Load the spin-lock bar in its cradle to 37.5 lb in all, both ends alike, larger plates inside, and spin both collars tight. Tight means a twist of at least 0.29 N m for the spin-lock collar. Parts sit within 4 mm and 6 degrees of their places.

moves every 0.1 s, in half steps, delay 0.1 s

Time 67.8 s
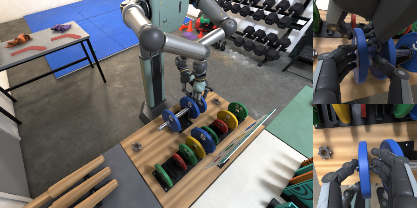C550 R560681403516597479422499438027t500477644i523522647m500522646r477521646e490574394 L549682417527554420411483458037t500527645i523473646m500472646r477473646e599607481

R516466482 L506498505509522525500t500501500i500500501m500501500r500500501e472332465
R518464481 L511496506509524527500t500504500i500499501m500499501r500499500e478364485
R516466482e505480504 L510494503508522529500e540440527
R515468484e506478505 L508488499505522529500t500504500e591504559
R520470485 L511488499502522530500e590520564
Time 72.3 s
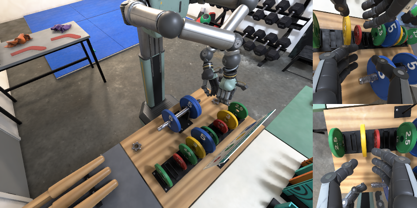C550 R590663387516597480422500438030t500475645i523523647m500523646r477523646e508566404 L575670405513564424413470460029t500523644i523477646m500477646r477478646e623581497

R539502490 L544512486502478471500t500501501e467524461
R539504490 L544514486502478471500
R539506490 L544514486504478472500
R536506490 L543516488503480474500
R525504494 L532512492502484481500
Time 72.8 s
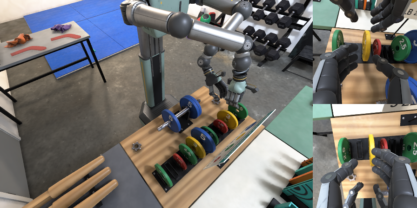C550 R601665383516597480422500438030t500475645i523523647m500523646r477523646e519570411 L588673401543558431418493443030t500525645i523477647m500477646r477477646e615588488

R515500497 L519508495501490486500
R506496499 L508502499501494493500
hold
hold
hold
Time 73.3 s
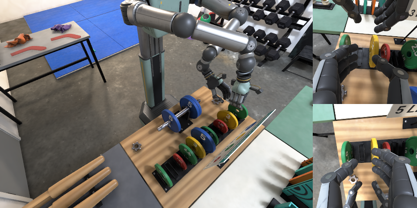C550 R604665382516597480422500438030t500475645i523523647m500523646r477523646e524572416 L593675400552555435422500438030t500525645i523477647m500477646r477477646e611595486

B500499500
B500493500
B500481500
B500468501
B501456501
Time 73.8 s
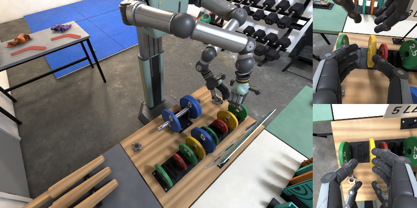C550 R602665380516596479422499438030t500475645i523523647m500523646r477523646e521572414 L590675398552555434422499438030t500525645i523477647m500477646r477477646e608595484

B501448500
B501441500
R498500503 B500438501
B500438501
B501439501
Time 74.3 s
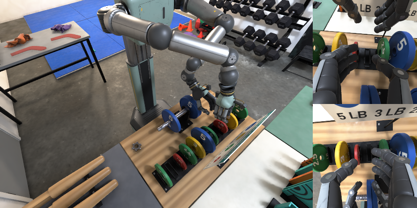C550 R577665360517597480422500438030t500475645i523523647m500523646r477523646e499572395 L565675378552555435422500437030t500525645i523477647m500477646r477477646e586595466

B501444501
B501450500
B500460500
B500471500
B500483500
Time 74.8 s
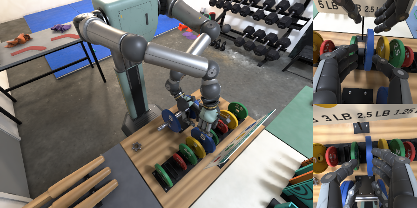C550 R555665342517596480422501437030t500475645i523523647m500523646r477523646e476572377 L544675360553555435422500437030t500525645i523477647m500477646r477477646e563595448

hold
hold
hold
hold
hold
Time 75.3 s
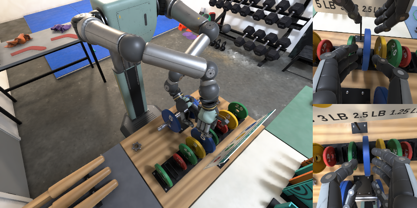C550 R555665342516596480422500437030t500475645i523523647m500523646r477523646e473572375 L543675360552555435422500437030t500525645i523477647m500477646r477477646e560595445

hold
hold
hold
hold
R498504503 L502502501
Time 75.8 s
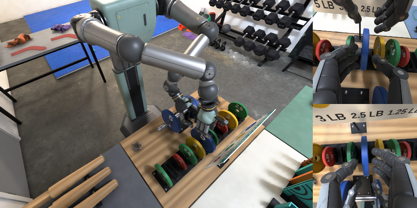C550 R554665341517596480422500437030t500475645i523523647m500523646r477523646e473572374 L542675359552555435422500437030t500525645i523477647m500477646r477477646e560595445

R498512503 L501508498
R497522500 L502518494
R498532499 L506524492500502500500
R502544497 L510524488
R505546497 L512520484
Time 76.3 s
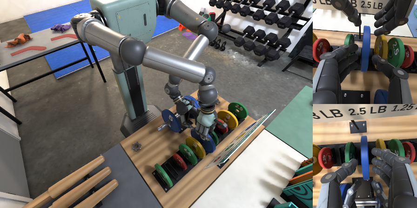C550 R554671341517597480422500437030t500475645i523523647m500523646r477523646e474576375 L544679357552555434422500438030t500525645i523477647m500477646r477477646e559594444

R502528497 L507510491e504516508
Le519536528
Le521544535
L498498503e519542533
R495498503 L499498502e515540532
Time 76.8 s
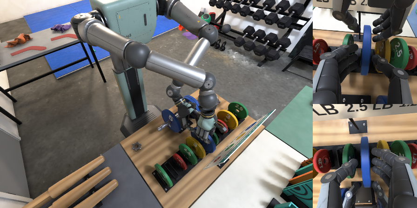C550 R556677340517596480422500437030t500475645i523523647m500523646r477523646e476581378 L545682355552555435422500438030t500525645i523477647m500477646r477477646e561600448

Lt500499499i500502499m500499500e512538530
R498512499t500503500i500496500m500497500r500497500 L504502495t500496499i500505499m500503500r500503500e505524517
R502530494t500504500i500495500m500496500r500495500 L511510486t500495500i500506500m500504501r500505500e494508498
R501532496i500495500 L512512482i500505500
R500520497t500504500i500495500m500496500r500495500 L507510488t500496500i500505500m500504500r500505500
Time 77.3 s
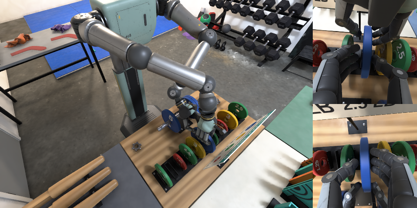C550 R556681339517597480422500437025t500478645i523519647m500520646r477520646e478584380 L547683353552555434422500438024t500522645i523482647m500480647r477480646e563608454

R497508500t500504500i500495500m500496500r500495500 L504504495t500495500i500505500m500506500r500505500
Rt500504500i500498500m500496500r500495500 Lt500501500i500505500m500506500r500505500
Rt500504501i500500499m500496501r500501500 Lt500501500i500501500m500505500r500505500
R496500505t500501501i500501500m500499501r500501500 Lm500506500r500505500
Rt500508497i500493498m500496498r500493498 Lm500506500r500505500
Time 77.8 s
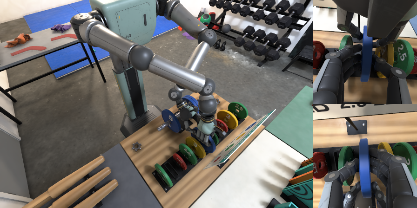C550 R556683339517596480422500437017t500482645i523517647m500517647r477517647e479587382 L548685352552555434421500438017t500521645i523486647m500486647r477486647e563607452

Rt500517492i500487496m500490496r500487496 Lt500493498i500504499m500503499r500502499
Rt500522488i500484494m500486494r500484494 Lt500483494i500509497m500507496r500506497
R496496505i500486495 L498496499t500475489i500513495m500511494r500511495
R496492505t500522489i500485495m500486495r500484494 L499490502t500475488i500513495m500513494r500512495
R496486505 L499482502i500514494m500514494r500513494
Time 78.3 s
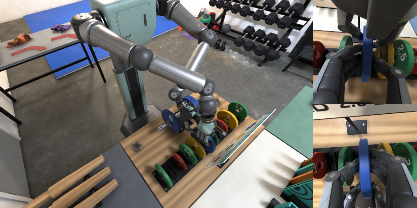C550 R557683339516597480422500437013t500484644i523515646m500515646r477515646e480588383 L548685352552555434421500438013t500519645i523487646m500488647r477488646e563607452

R495470503 L499468502
R492452507 L495450503r500513495
R483436512500502500500 L486436512r500512495
R468424523 L471428520
R458418530 L459418529
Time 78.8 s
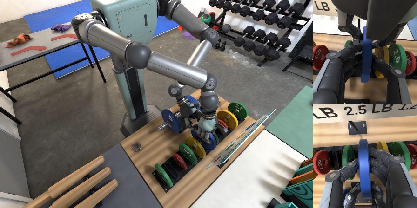C550 R555675340515597480422500438013t500484644i523515647m500515647r477515646e477581379 L547676353552555435421500438013t500519644i523487646m500488647r477488646e565607455

R451418535 L453416534
R447424534 L448422533
R445424530 L446424529
R438434520 L439432518e447576506
R429446505 L433444503498498499500e442552487
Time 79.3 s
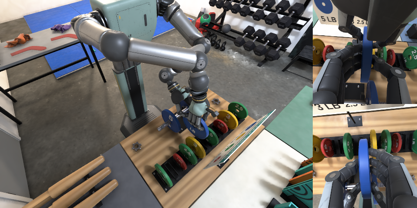C550 R543656347516597479422500438013t500484644i523515647m500515647r477514647e462564366 L534657360551555434421500439013t500518644i523488646m500488647r477488646e560623461

R422468492r500486495 L423466490e445524466
R415492481 L417490479e452504451
R412512478 L414510480e456490447
R413520484 L413518484e456486449
R413524490 L415522488e455484454
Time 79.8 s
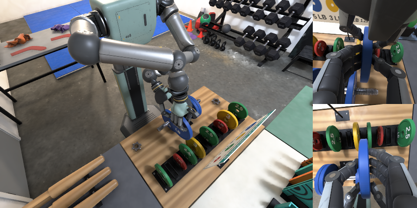C550 R519654342516597480422500438013t500483645i523514647m500514647r477514647e438559354 L511655355552555435422501438013t500518644i523488646m500488647r477488646e542631452

R415528491 L415524491e451486453
R420530495 L420528495e450486457
R423536500 L423534500
R435546514 L435542514
R447556532 L447552532
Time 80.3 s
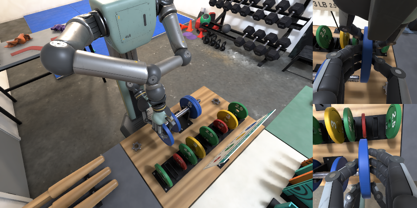C550 R500664340516597480422500438013t500483645i523514647m500514647r477514647e423563350 L492665353552555435422501438013t500518644i523488646m500488647r477488646e531629444

R461560546 L461558546
R470562553 L470560553
R478550549 L477548548
R484534536 L484532536
R491516521 L490516522
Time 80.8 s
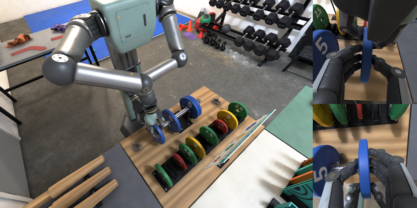C550 R491681351516597480422500438013t500483645i523514647m500514647r477514647e419573348 L483681364552555435422500438013t500518644i523488646m500488647r477488646e526632444

R496504512
hold
hold
hold
R502492507498500499500 L502492507
R505494507 L505494507497500500500
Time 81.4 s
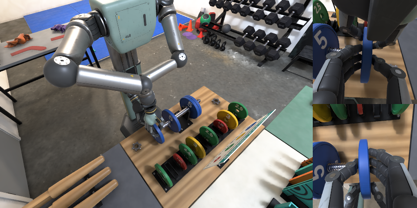C550 R491682352515597480422500438013t500483645i523514647m500514647r477514647e419574348 L483683365552555435422501438013t500518644i523488646m500488647r477488646e525633444

R508496509 L508494509
R508496509 L508494509
R508494509 L510494510
R507492511 L508492512
R508492512 L508492512
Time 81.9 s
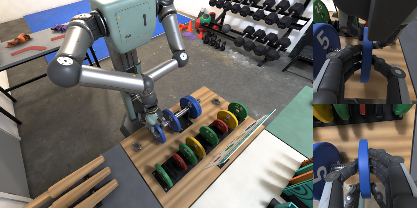C550 R493683353516597480422500438013t500483645i523514647m500514647r477514647e421574348 L485684366552555435422500438013t500518644i523488646m500488647r477488646e528633445

R508492512 L507492511
R508492512 L507492511
R507492511 L508492512
R504492511
L501490508
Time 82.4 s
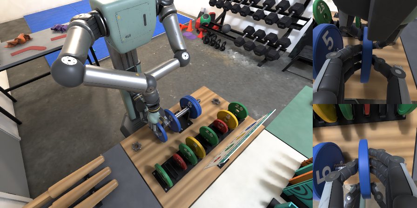C550 R495683355516597480422500438013t500483645i523514647m500514647r477514647e424575349 L487684368552555435422500438013t500518644i523488646m500488647r477488646e530633447

hold
R499492504
L499492504
R504492508 L502492507
R510492513i500487495r500488496 L508492512t500478490m500513494
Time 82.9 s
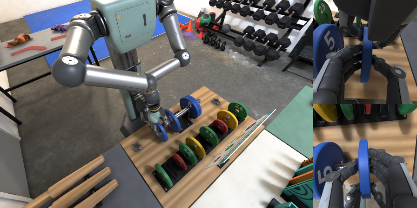C550 R496683355516597480422500438013t500483645i523514647m500514647r477514647e425575349 L487684368552555435422500438013t500518644i523488646m500488647r477488646e530633447

R516498518t500511496i500494498m500494498r500494498 L517496517t500489496i500507498m500506498r500506498
R521498522t500499500i500500501m500499500r500499500 L522496520t500501500i500500501m500500501r500500501
R521496522i500501500m500501500r500500499 L521496522i500499500m500499500r500499500
R518496522501500498500t500501500i500499500m500499500r500498500 L521498519
R513498518506498492500t500501500i500499499r500498499 L516502515t500499499i500499499m500498499r500498499
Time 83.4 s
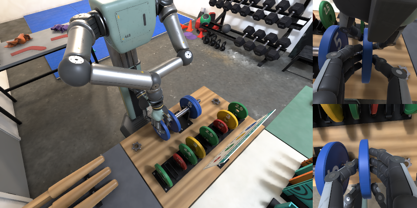C550 R500683358516597480422500438017t500482645i523517648m500517647r477517647e429575350 L492683372552555434422500438017t500522645i523487647m500487647r477487646e535633449

R506498515512494484500i500498499m500498499 L510502510t500499499i500498500r500497500
R500496513517492478500t500496500i500502499m500501499r500500499 L504500508t500503499i500494500m500494500r500493500
R496494512520490475500t500492499i500507498m500505498r500505498 L499496507t500503499i500492500m500492500r500493500
R494492513522490472500t500488500i500511498m500510498r500509499e413516497 L497488510t500504500
R493490512524490470500t500493500i500507499m500507499r500507499 L493480515t500502500r500497500
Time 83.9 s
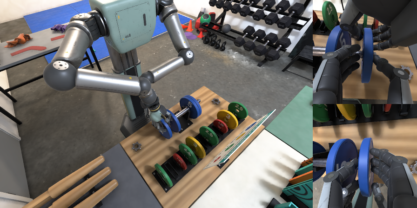C550 R501682362536593497429525435028t500476645i523523646m500523646r477523646e412579347 L493682374552555434422500438028t500526644i523479647m500480646r477480646e537634452

R494490508522490472500t500499500i500501500m500502499r500502499 L489474517t500500501
R492492507522490472500t500498500i500501500m500501500r500501500 L488472518t500498500
R493492505521490471500t500495500i500504501m500504501r500503501 L489474517t500497500
R493490505521490471500t500496500i500502500m500502501r500502501 L490474515t500498500
R492490507522490472500t500496500i500504500m500504501r500504500 L490476515
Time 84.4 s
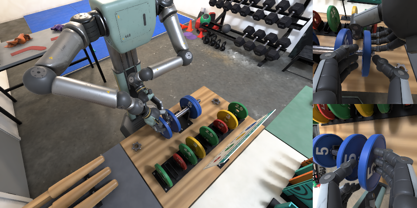C550 R500680363556581517444553436039t500471645i523528647m500528646r477529647e395583349 L490676377552555434421500438029t500525645i523478647m500478646r477479646e536638455

R494492508522490472500t500494500i500505500m500505500r500506500 L494480513
R495492509522492472500t500493500i500507500m500507500r500508499 L496486512
R497492510522492472500t500498500i500502500m500502500r500503500 L497488507
R501498511517492478500t500498500i500503500m500503500r500503500 L498492506
R506502515512494484500t500495500i500505500m500505500r500502500 L499494504
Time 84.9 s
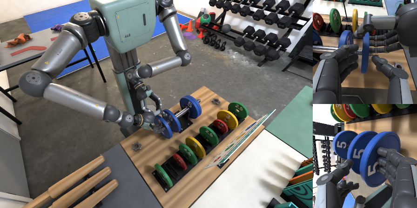C550 R499677365572558537465577446052t500465645i523535647m500536647r477537647e384590352 L489672379552555434422500438028t500524645i523478647m500478646r477479646e534640457

R514504521507496491500i500505500m500505500
R521506525i500504500m500504500
R529504528 L501498506
R532504531
R530504529m500499500r500496501
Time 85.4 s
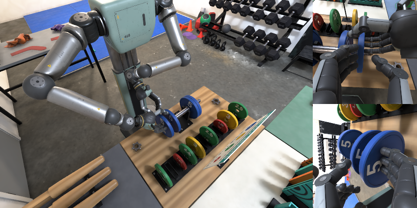C550 R502678367574553540470580448063t500461645i523541646m500542646r477541646e386593352 L488672380552555434421500438028t500524645i523478647m500478646r477479646e534641457

R529502528i500498501m500498500
R527500527m500497500r500495501
R524500524i500497501m500497500r500494501
R520500523i500496500m500496500r500493501
Ri500496500m500496500e515502497
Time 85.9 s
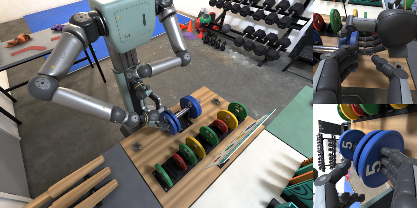C550 R506678371574554540470580448062t500461645i523541647m500541646r477541647e390595352 L488672380552555434422500438028t500524645i523478647m500478646r477479646e534641457

R508496512i500496500m500496500r500493500
R501492506i500496500m500496500r500493500
R494490501i500496500r500493499
R490488497m500498500r500494499
R491492495i500501500m500501500r500497499
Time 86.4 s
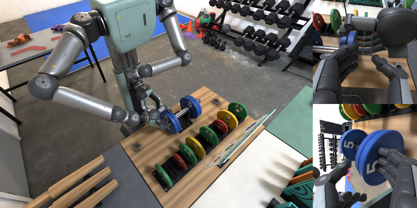C550 R506677372575553541471581449058t500461645i523537647m500537646r477535647e390594351 L489672380552555434422500438028t500524645i523478647m500478646r477479646e534641457

R495496496r500503500
Rr500505500
R500498503
hold
R496494499
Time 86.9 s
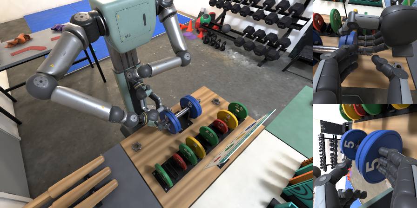C550 R505676371575552541471581449059t500461645i523538647m500537646r477537646e389593352 L488672380552555434422500438028t500524645i523478647m500478646r477479646e534641457

R491490493i500499500r500500501 L505496504
R488484486498502503500t500504500i500496500m500496500r500496500 L521492509
R493480479492504507500t500507500i500493500m500493500r500492500 L546484519502500501500
R503480474487506510500t500510500i500490500m500490500r500490500 L574480526503500502500e561500546
R513482474483508512500t500512500i500489500m500489500r500489500 L593480528503500502500e573494556
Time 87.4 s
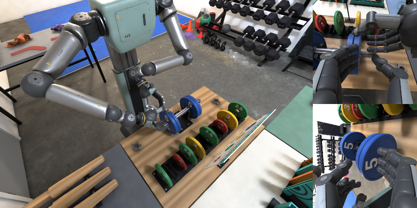C550 R503673366574556537467578447051t500464645i523533647m500533647r477533647e386591352 L495670382551556435421500438028t500524645i523478647m500478646r477479646e538641460

R516484474482508513500t500502500i500499500m500499500r500499500 L602482526e572492563
R516486474483508515500t500509498i500495499m500496499r500496499 L602484523503500502500e566490565
R516486474482510513500t500502500i500497500m500498500r500498500 L602486520503500502500e563484568
R516486474482510513500t500505500i500495500m500496500r500495500 L603488521503500502500e560480569
R516490474482508513500m500496500 L603490521503500502500
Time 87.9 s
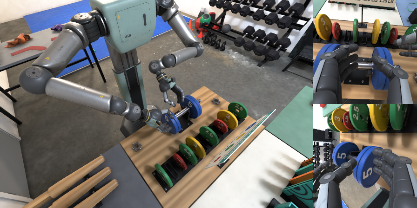C550 R507670358568570521454563438034t500474644i523525647m500526646r477525646e390585350 L523666388550559436421500438028t500524645i523478647m500478646r477479646e557639478

R518492474482508513500t500508498i500496499r500496499 L603490521503500502500
R520496475482510513500t500516495i500491498m500492498r500492498 L603494521503500502500
R520496475482510513500t500501500i500499500m500500501r500500501 L603500521
R520500475482510513500t500496502i500502501m500501501r500501501 L601508522503500502500
R520502475483510515500i500504501r500503501 L599516523e564400548
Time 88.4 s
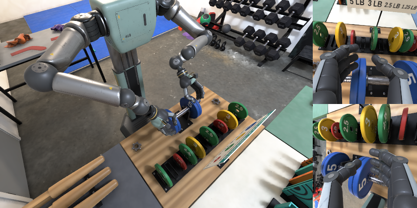C550 R512669350560580503441546433020t500483643i523519646m500521646r477520646e399580348 L551665393548562438421500438028t500524645i523478647m500478646r477479646e572629496

R520504475482510513500 L601522524503500502500e552404554
R519506477482508513500 L604522524503500502500
R519510477482510513500 L601522524505500504500
R520512475480510515500t500499500 L598524522505500504500
R522514476480510515500 L596524521503500502500
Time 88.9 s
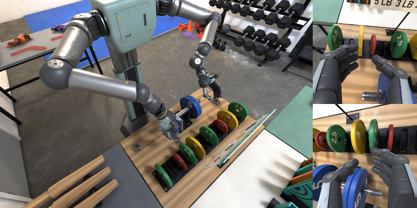C550 R518672341547586481430523433027t500477645i523522647m500522647r477522647e417577348 L582672400547566441422500438028t500524645i523478647m500478646r477479646e585606513

R522516476482510513500 L599524520503500502500
R522518476482510513500e576496514 L598524522503500502500
R522518476482508513500e577500516 L595524519503500502500
R518514481484508510500 L580522518
R510510488488506508500 L557514512502500501500
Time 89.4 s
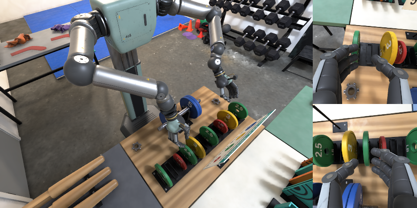C550 R524677334535587465423505436027t500477645i523522647m500522647r477522647e432576350 L606679405545569443422500438028t500524645i523478647m500478646r477479646e585603519

R503504493493504505500 L528506507
L507498503
hold
L496498499
hold
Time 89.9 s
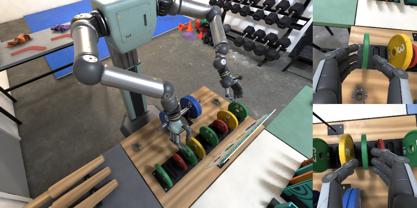C550 R525678333531587461422500438027t500477645i523522647m500522647r477522647e438577352 L612680406545569443422500438028t500524645i523478647m500478646r477479646e585602520

hold
L497498500
R497500498 L496498499
hold
L496498499
hold
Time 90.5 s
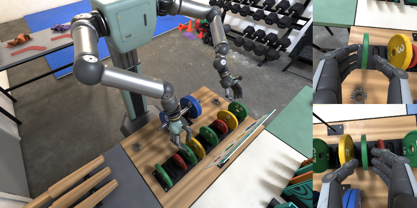C550 R525678332531587461422500438027t500477645i523522647m500522647r477522647e438578352 L612681406545569443422500438028t500524645i523478647m500478646r477479646e585602520

hold
R498504499 L500502497
R502510497 L503510493
R507522491 L511522483501500498500
R510530485t500502500i500498500m500498500r500498500 L517532475t500498500i500502500m500501500
